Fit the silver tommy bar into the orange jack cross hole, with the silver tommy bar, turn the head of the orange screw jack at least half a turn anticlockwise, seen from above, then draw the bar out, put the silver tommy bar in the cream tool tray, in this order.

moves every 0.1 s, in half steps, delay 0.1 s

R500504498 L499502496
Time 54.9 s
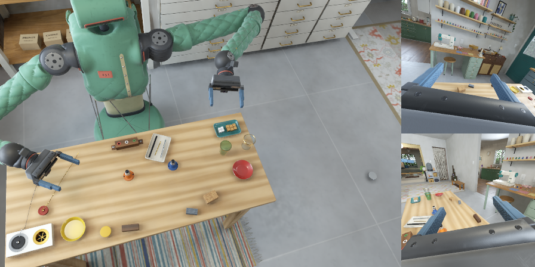C562 R405756337595507469472476407110e256815402 L547733406501507400400497499110e597760569

R500502498
R499496496e491484506 L500496498e490490521
R499490496e491478506 L500490498e490482521
R500484498e491470508 L500482498e490474521
R500478498e491464508 L500476498e492468518
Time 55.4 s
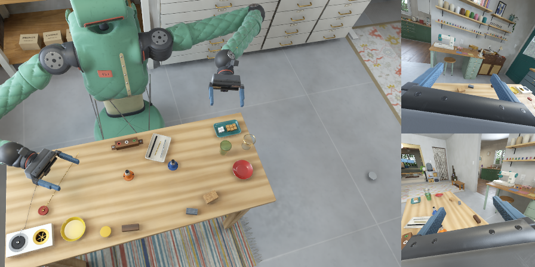C562 R405754337595507469472476407110e256813402 L547731406501507400400497499110e597757569

R499470496e491458508 L499470496e492462518
R499466496e489452506 L499466496e492456518
R499458496e491448504 L499458496e492454518
R498454498e493448504 L500452498e491454516
R500452498e493448504 L500450498e493454516
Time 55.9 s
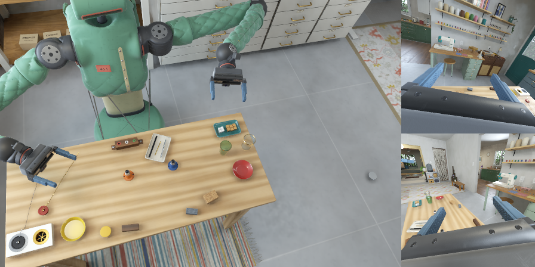C562 R405743337595507469472476407110e257802401 L547719406501507400400497499110e597747568

R500454498e491446504 L500454498e492452518
R499460496e491448506 L499460496e492454518
R499464496e490450508 L499464496e490456519
R499462496e490448508 L499460496e490452521
R500462498e490448508 L500460498e490452521
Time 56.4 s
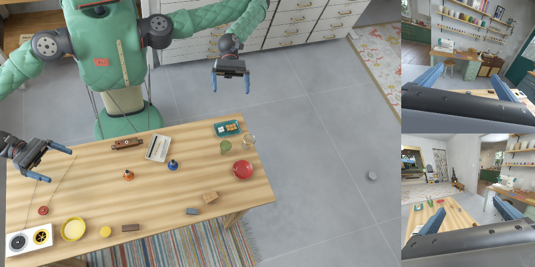C562 R405731337595507469472476407110e257790401 L547707406501507400400497499110e597736568

R500460498e490448508 L500460498e490452521
R499458496e490446508 L499458496e490450521
R499458496e490446508 L499458496e490448521
R499458496e490444508 L499456496e490448521
R499458496e490444508 L499456496e490450521
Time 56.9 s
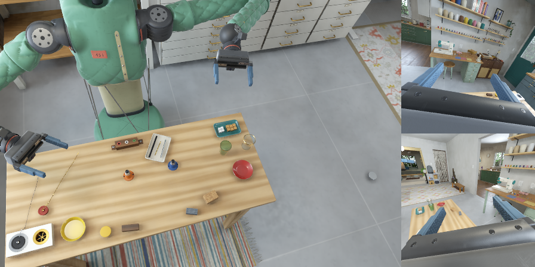C562 R405719337595507469472476407110e257779401 L547696406501507400400497499110e597723568

R497456497e490442508 L499454496e490448521
R500454498e489444506 L500454498e490448521
R500458498e490446508 L500458498e489450523
R499460496e490446508 L499460496e489452523
R499460496e488446509 L499460496e490452521
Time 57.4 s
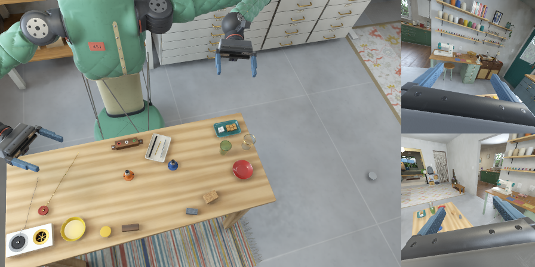C562 R405706337595507469472476407110e257766401 L547683406501507400400497499110e597711568

R499458496e490446508 L499456496e490450521
R499458496e490446508 L499456496e489450523
R499460496e488446509 L499460496e489450523
R499462496e488446511 L499462496e489452523
R499462496e488446511 L500460498e489452525
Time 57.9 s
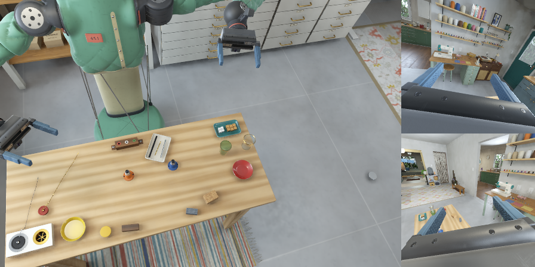C562 R405694337595507469472476407110e257754401 L547671405501507400400497499110e597699568

R497456497e488444509 L500454498e489450523
R497458497e488446509 L499458496e489450523
R499460496e488448509 L499460496e489452523
R499460496e490448508 L499460496e489452523
R499462496e488448509 L499460496e489454523
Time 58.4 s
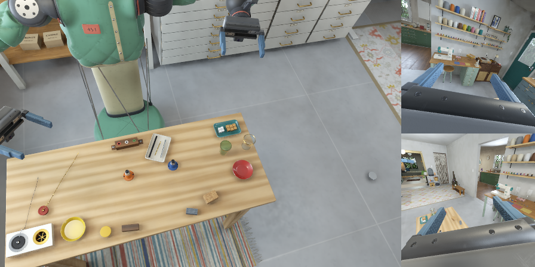C562 R405682337595507469472475407110e257743401 L547659406501507400400497499110e597688568

R499466496e488450511 L499464496e489456523
R499464496e488448511 L499462496e489454525
R499458496e488446509 L499458496e489450525
R500462498e488448509 L499462496e487452525
R499466496e488452511 L499466496e489456525
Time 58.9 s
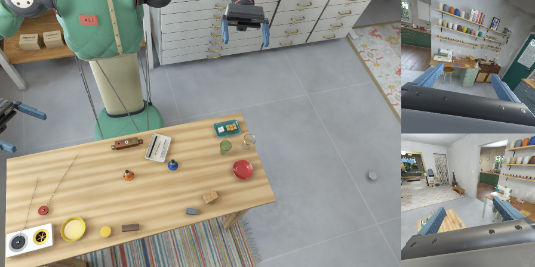C562 R405671337595507469472475407110e257732401 L547648406501507400400497499110e597676568

R499462496e488448511 L499460496e489454525
R499458496e486444511 L499456496e487450525
R499462496e486446511 L499460496e487450525
R497466497e484448514 L499466496e487452527
R499472496e483450516 L499472496e486452530
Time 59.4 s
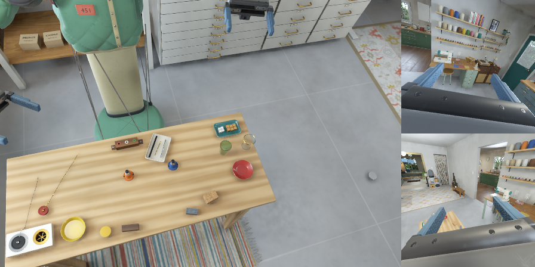C562 R405661337595507469472476407110e257720401 L547637406501507400400497499110e598665567

R499478496e484458514 L497478497e486462530
R499486496e486470511 L497484497e487474527
R499494496e488480511 L499492496
R499498494 L501496496
hold
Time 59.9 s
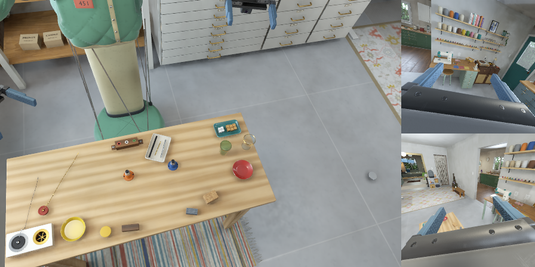C562 R405657337595507469472476407110e257715401 L547633406501507400400497499110e597659568

hold
hold
L493510479502500502497
L487522458507500503492
L482536436511502504500
L478548425515502505492
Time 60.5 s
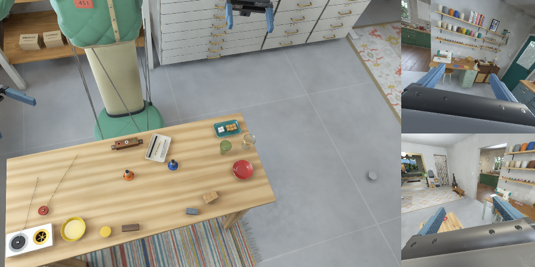C562 R405656338595507469472475407110e257716401 L545636400501510401400496499102e602662557

L471562420520502506500
L465572422524504505493
L462580428528506506500
L461586441528506508492
L459594450530506508500
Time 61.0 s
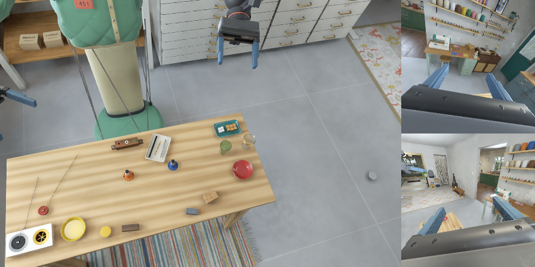C562 R405657337595507469472476407110e257715401 L537654381496530405400490501080e608672528

L457600454532506507493e508524433
L460602464532506507500
L459606472532508507492
L459610482530510508500
L461610488528508506494
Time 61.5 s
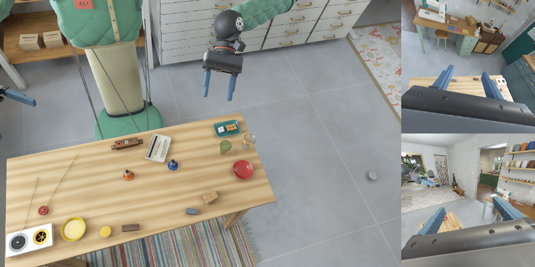C562 R405657337595507469472476407110e257715402 L526681372487556418402483504064e608681509

L460610496528508504500
L462606502525508503493
L460610506523508503500
L463606508519508502493e497520488
L464608512516508501500
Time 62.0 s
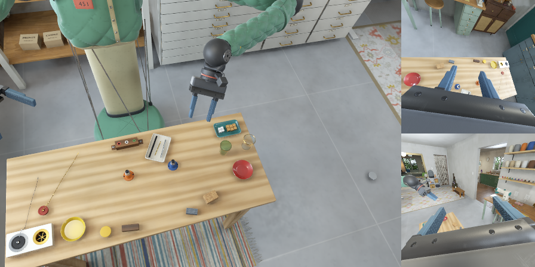C562 R405656337595507469472476407110e256715402 L515710372479572434403478507044e607689501

L465606516514506499494
L463608520512506497500
L466606524509506496493
L467604526507506496500
L467602526505504495493
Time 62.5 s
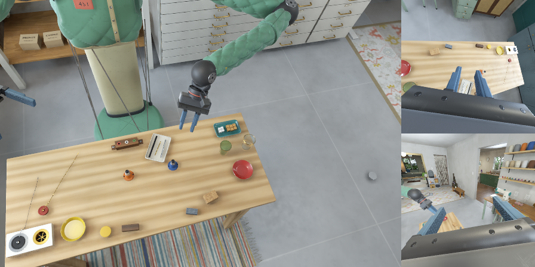C562 R405656337595507469472476407110e256715402 L505738378477579443403479510031e605699497

L469600527501504496500
L471600529499504494493
L471600529496502493500
L470604531496502493500
L470602531494502493500
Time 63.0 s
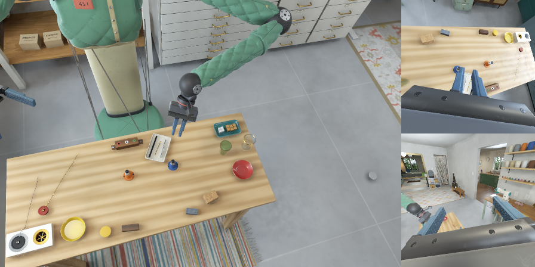C562 R405656337595507469472476407110e256715402 L497764386480580444402485513017e602711498

L470602533492502491500
L472600533490502492500
L474602532490502492497
L476602530490502492500
L476600530490504492500
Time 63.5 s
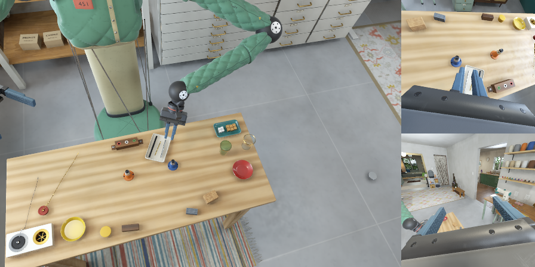C562 R405656337595507469472476407110e257715402 L489791395484577438402493516017e596727502

L481590525490504492500
L484582520491502494500
L490570510493500495500
L493554504498500498500
L498536500
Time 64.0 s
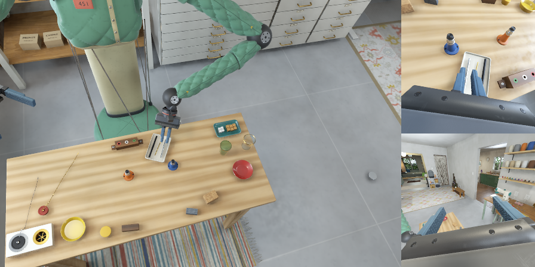C562 R405656337595507469472476407110e257715401 L485811400487572432402500519014e590738505

L500522498
L502514498
L502508498
hold
hold
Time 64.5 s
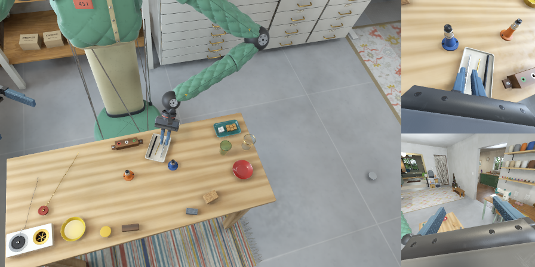C562 R405656337595507469472476407110e257715401 L484815400487573432402500519014e590740505

hold
hold
L503506497
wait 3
L500506500
L503510503500498500500
L503512505
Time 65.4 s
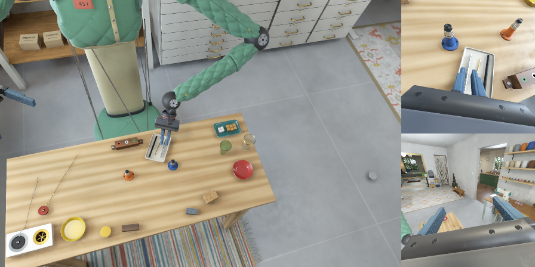C562 R405656337595507469472476407110e257715401 L484816401488573432402500518014e589740505

L503512505500498500500
L503512503
L502514502
L502514500
L502514498
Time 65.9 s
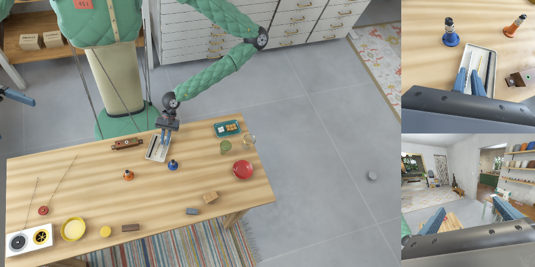C562 R405656337595507469472476407110e257715401 L485819402488572432401500517014e589741506

L502514498
L502516500
L502516500
L502514500
L502504500
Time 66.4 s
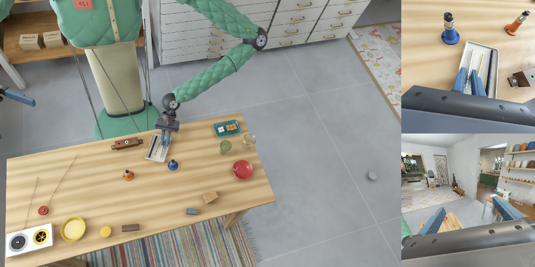C562 R405656337595507469472476407110e257715401 L485821402488572432402500517014e588742506

hold
hold
hold
hold
hold
L503502497
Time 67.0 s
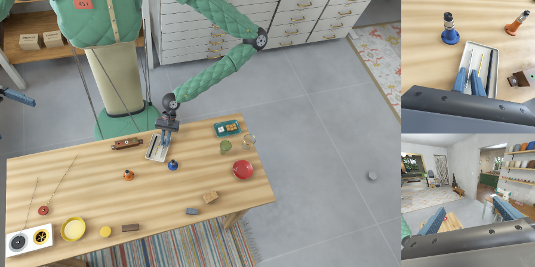C562 R405656337595507469472476407110e257715401 L485821402488572432402500517014e588742506

L503502497500500500486
hold
hold
hold
hold
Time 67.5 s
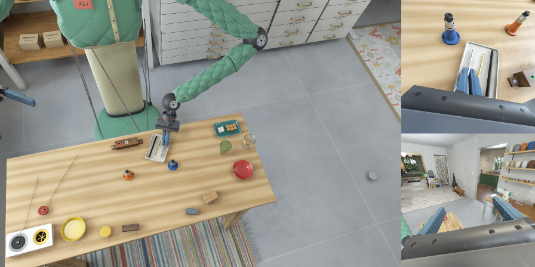C562 R405656337595507469472476407110e257715401 L485821402488572432402500517005e588742506

hold
L500492500
L500478498
L498462492500506500500
L493448487500512500500
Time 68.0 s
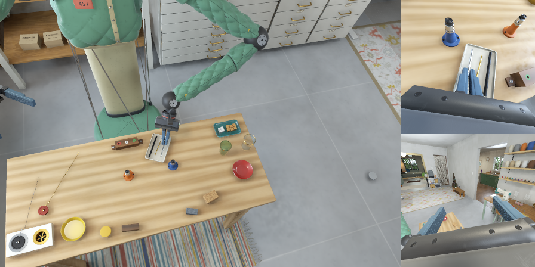C562 R405656337595507469472476407110e257715401 L485816401487572432402500519005e590739506

L485444477500522502500
L478450466502530502500
L475464458502534500500
L472478455500538500500
L470494455500538500500
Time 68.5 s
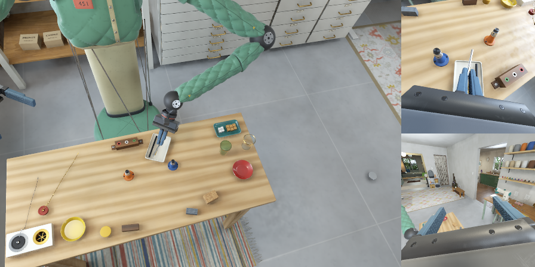C562 R405657337595507469472476407110e257715401 L478804393470573438410500544005e594730494

L468502456500538502500
L468512456500536502500
L470520455502536500500
L471526461502532500500
L474528465500528500500e489464421
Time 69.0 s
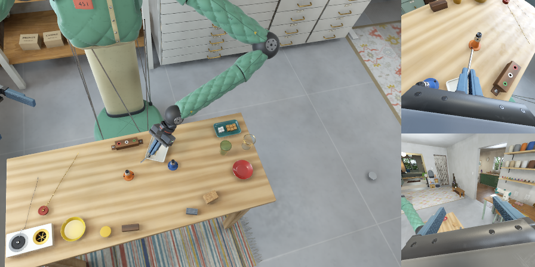C562 R405656337595507469472476407110e257715402 L469806382451573452429500571005e592722474

L475528471500520500500e488464427
L481522477500512500500e489468439
L487514486500506500500e492478461
L494508493e497482478
R504502499 L497502497e500488490
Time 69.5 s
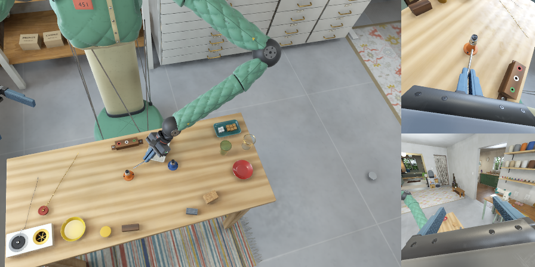C562 R405656337595507469472476407110e256715402 L464811377446573457437500578005e589715458

hold
hold
hold
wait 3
L504504499
hold
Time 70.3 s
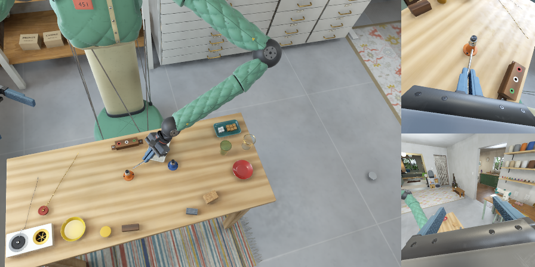C562 R405657337595507469472476407110e256715402 L464811377446573457437500578005e589714457

L504504499
hold
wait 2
L499504496
L496504493
L494504491502498502500
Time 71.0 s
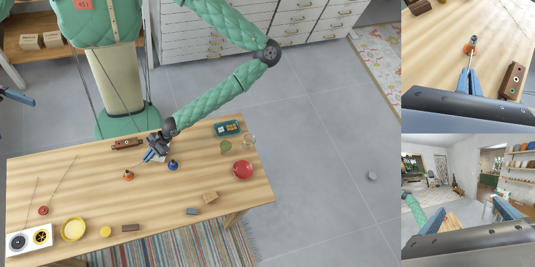C562 R405657337595507469472476407110e256715402 L464811376446573457437500578005e588714456

L494502491
L494502491500498500500
L494504491
L494504493
L496502491
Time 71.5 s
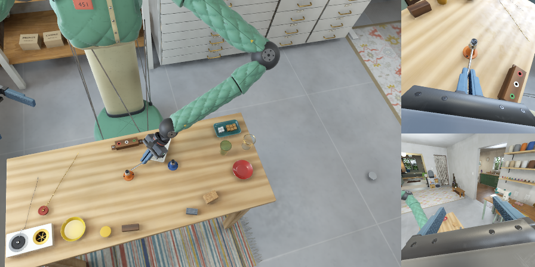C562 R405657337595507469472476407110e256715402 L461811374447573456436500577005e587716455

L494502491
L494502491
L494504493
L496504493
L499504494
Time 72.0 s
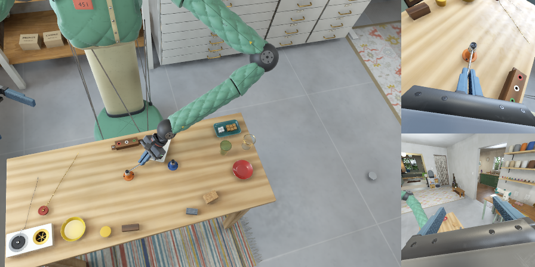C562 R405657337595507469472476407110e256715402 L459811373447573456436500577005e585716453

hold
hold
L494504493500500500508
L487504486
L482504483
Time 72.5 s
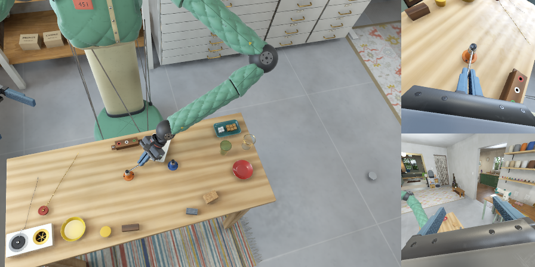C562 R405656337595507469472476407110e256715402 L458811372447573457436500577006e584716451

L477504480498500502508
L485504487500498502500
L495504495504492501500
L498504502509484502500
L495506505511476504500
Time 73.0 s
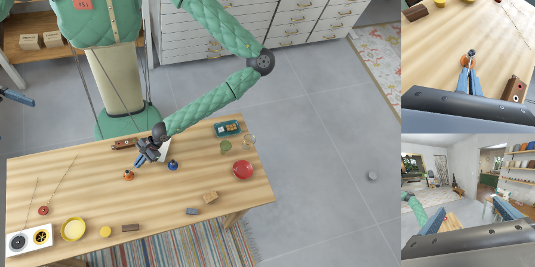C562 R404657337595507469472476407110e256715402 L455811370449574456432497573006e582720450

L493506508513472503500
L491506508515468503500
L489506506515466503500
L489506506515466503500
L489506504517466504500
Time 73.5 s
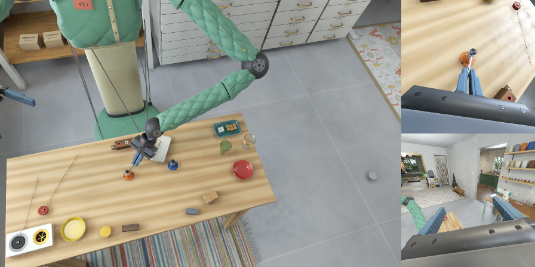C562 R405657337595507469472476407110e256715402 L452811372461579453414487550006e579731454

L489506504517466504500
L488506503517466504500
L486506503515466505500
L486504501515466505500
L486506501518468506500
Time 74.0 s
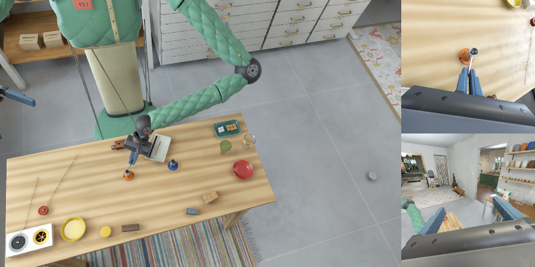C562 R405657337595507469472476407110e257715401 L448812374472585455404477518006e573740454

L485506499518468506500e473534498
L487506499518466506500
L487506497516466507500
L485506495516468507500
L487506495516468509500
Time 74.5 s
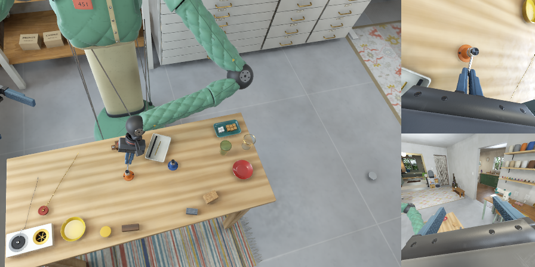C562 R405657337595507469472476407110e257715401 L444812374479590462405471485006e566748452

L486504493517468511500
L488506492517468511500
L488506490517466511500
L488504490515468511500
L490504490513468512500
